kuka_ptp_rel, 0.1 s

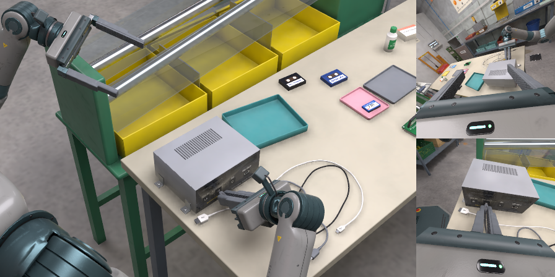R joints 18 34 1 116 -94 92 -41, 538 -218 36, 21 78 -59, 96 -26 0, 9. L joints 42 29 -11 124 -93 77 -33, 568 79 267, 29 -91 -30, -92 -18 -35, 128. Torso joints 610. Camera -159 -650 1022, 59 41 -70, 57 -82 0

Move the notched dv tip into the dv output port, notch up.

R: PTP_REL {A1 0.22, A2 -0.14, A3 -0.26, A4 -0.03, A5 -0.19, A6 -0.04, A7 0.17}
R: GRIP(0.0)
